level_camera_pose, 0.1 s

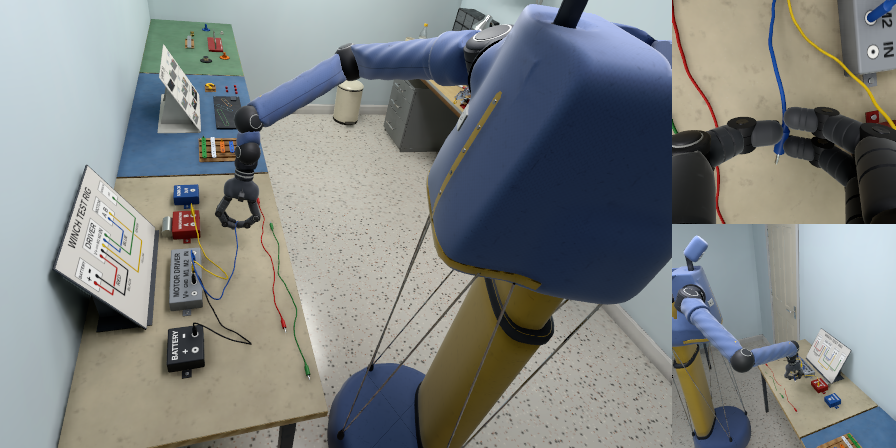R -213 937 1052, -12 96 -25, -99 -13 -5, 0, tips 0 -13 158, 15 9 160, -15 10 160. Base. Camera 1017, 9 64 76, 99 -13 0
R447734513488596475401487495000t500500500i500500500m500500500 B500500500

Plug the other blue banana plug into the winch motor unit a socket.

R445729514476584452403480514000t500514491i500488493m500487492
